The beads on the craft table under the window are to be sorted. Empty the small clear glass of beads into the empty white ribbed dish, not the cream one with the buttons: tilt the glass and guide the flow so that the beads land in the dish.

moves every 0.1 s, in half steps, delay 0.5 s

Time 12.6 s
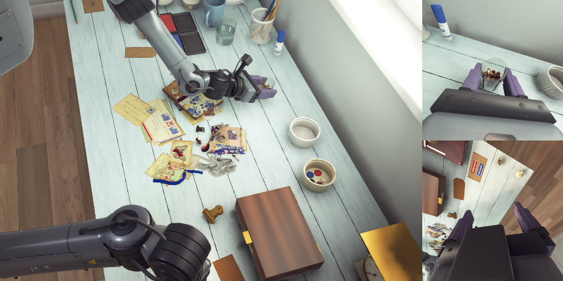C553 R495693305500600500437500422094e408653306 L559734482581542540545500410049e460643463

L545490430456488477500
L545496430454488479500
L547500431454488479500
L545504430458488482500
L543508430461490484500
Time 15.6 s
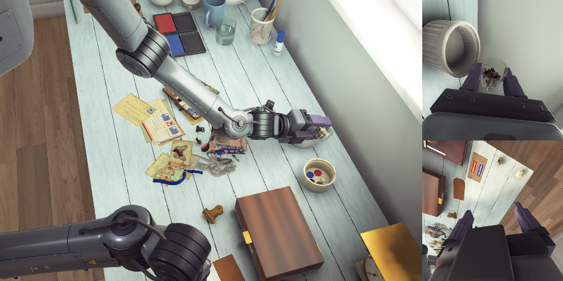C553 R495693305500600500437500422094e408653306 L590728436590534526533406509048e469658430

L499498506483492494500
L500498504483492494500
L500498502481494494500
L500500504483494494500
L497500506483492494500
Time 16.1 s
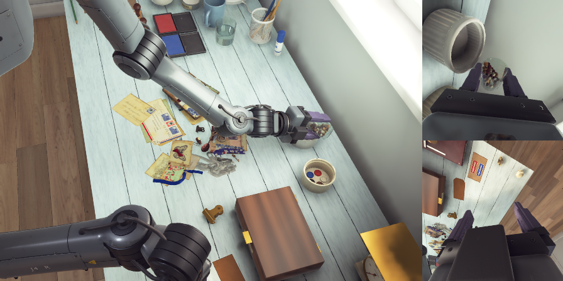C553 R495693305500600500437500422094e408653306 L590728438590534526526408530048e467659429

L498500504481492494500
L500500504483494494500
L500502504483494494500
L499502506480492496500
L498502504480492496500
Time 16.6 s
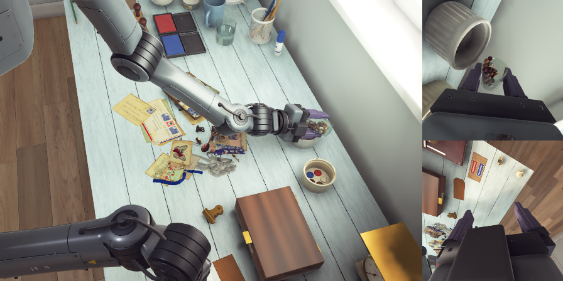C553 R495693305500600500437500422094e408653306 L590727439590534527519414547048e466659427

L498500504483494494500
L497500506483494494500e495502487
L497500506481492494500
L498502504479492494500
L499504506481492494500
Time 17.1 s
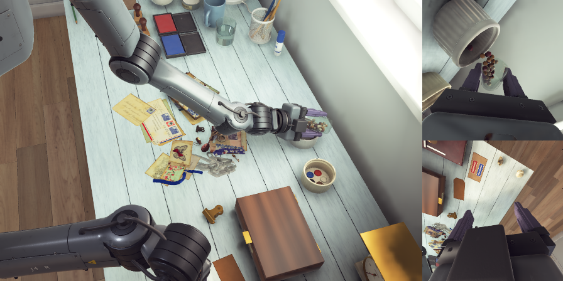C553 R495693305500600500437500422094e408653306 L589728440590535527511423563048e465660426

L499502506484494494500
L498502502488496497500
hold
L500500500498500500500
hold
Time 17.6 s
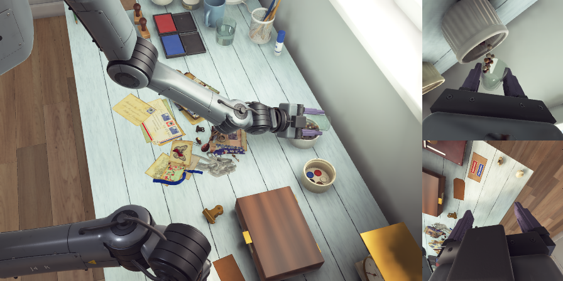C553 R495693305500600500437500422094e408653306 L589728442590534527502436577048e464660423

hold
hold
hold
hold
hold
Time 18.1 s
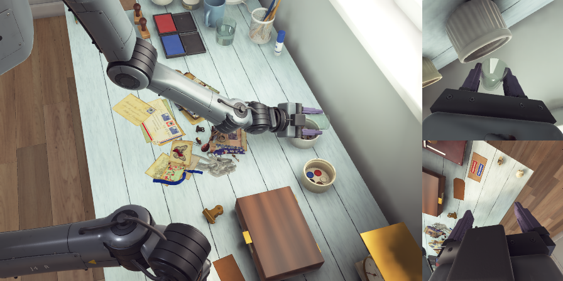C553 R495693305500600500437500422094e408653306 L589728442590534526499441580048e464660422

L496498504506502501500
L493494509516504504500
L488490517529510509500
L483484524539516512500
L476484534549518515500
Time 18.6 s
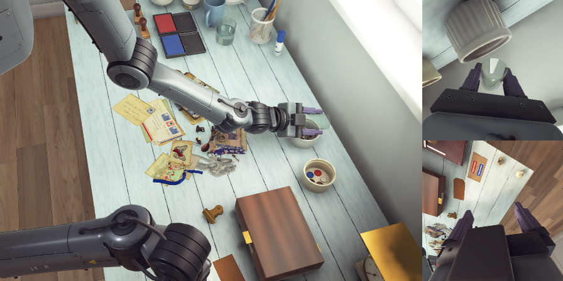C553 R495693305500600500437500422094e408653306 L589728442590534526499441580048e464660423

L474486536555520516500
L472488535554520518500
L472490537554518518500
L472494539556518518500
L472496539556518520500
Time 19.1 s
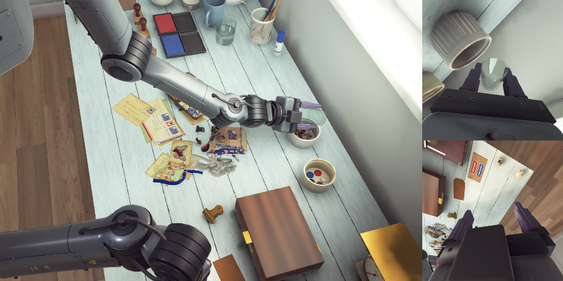C553 R495693305500600500437500422094e408653306 L584725447590535527514420558048e459660431

L472496539554518522500
L472498539554518522500
L472500539554518522500
L472502539554518522500
L472504539554518524500
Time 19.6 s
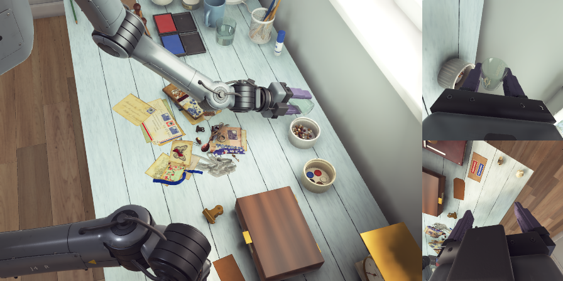C553 R495693305500600500437500422094e408653306 L577723458589536529536407505048e454655446

L472506539554518524500
L472508539554518524500
L472512539554518526500
L472516537551518527500
L472522535549520527500
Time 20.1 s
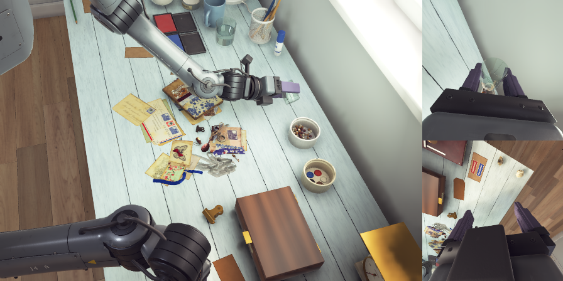C553 R495693305500600500437500422094e408653306 L569723469586538533550428452048e452648458

L472534535548518525500
L477546532544516523500
L486554521527510515500
L493554511509504507500
L496542504
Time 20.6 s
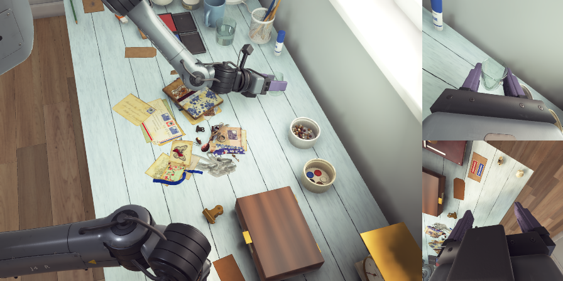C553 R495693305500600500437500422094e408653306 L561727479583541538550476417048e455642466

L498528500
L500514500
hold
hold
L498500500500500500527
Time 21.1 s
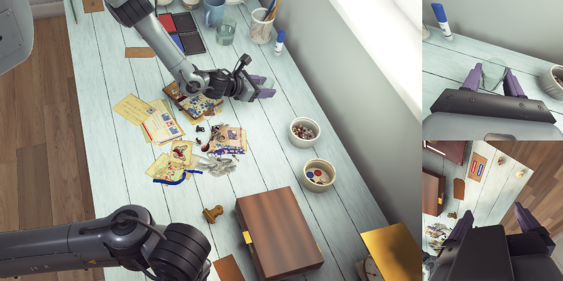C553 R495693305500600500437500422094e408653306 L557741485581542540544500410048e460648457

hold
L500500500
hold
hold
hold
hold
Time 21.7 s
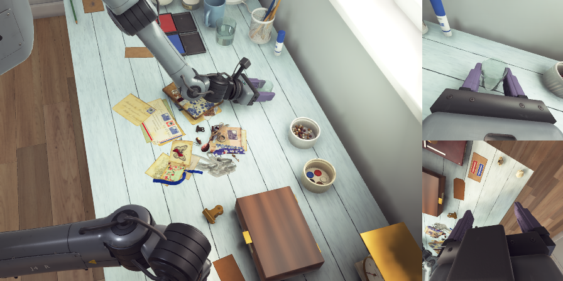C553 R495693305500600500437500422094e408653306 L557742485581542540544500410048e461649455

L492496495
L481488490
L465476484
L452462479
L442446474
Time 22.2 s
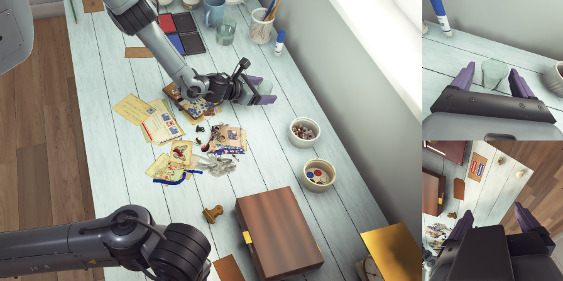C553 R495693305500600500437500422094e408653306 L557742485581542540544500410075e461649455

L441434472
L450432475
L462440480
L477456488
L487472493
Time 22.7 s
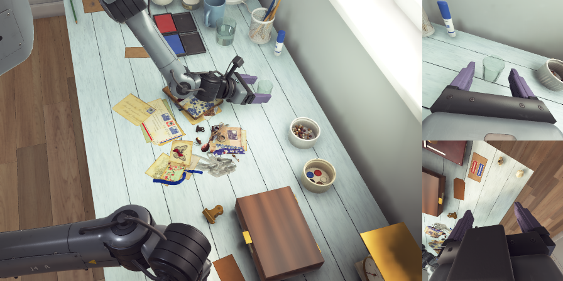C553 R495693305500600500437500422094e408653306 L548735480581543540544500410075e451642467

hold
L498496500
L500500500
hold
hold
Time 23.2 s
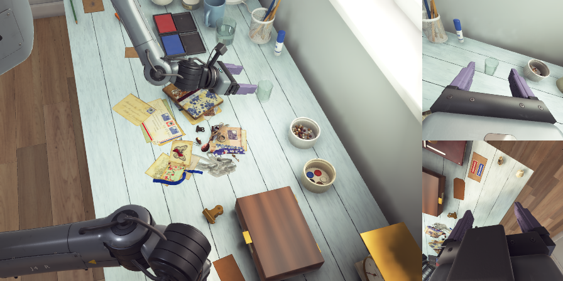C553 R495693305500600500437500422094e408653306 L537720475581543540544500410075e444631477

hold
hold
hold
hold
hold
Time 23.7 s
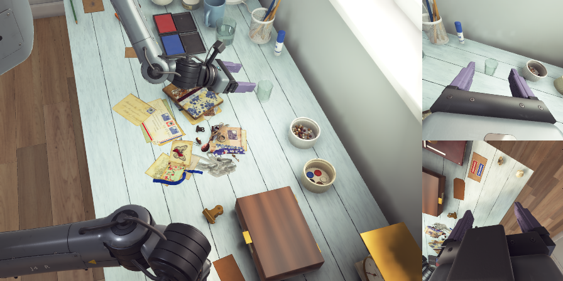C553 R495693305500600500437500422094e408653306 L537719475581542540544500410075e444631477

hold
hold
hold
hold
hold
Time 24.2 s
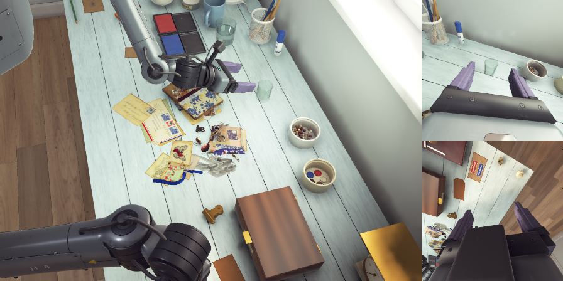C553 R495693305500600500437500422094e408653306 L537719475581542540544500410075e444631477

done
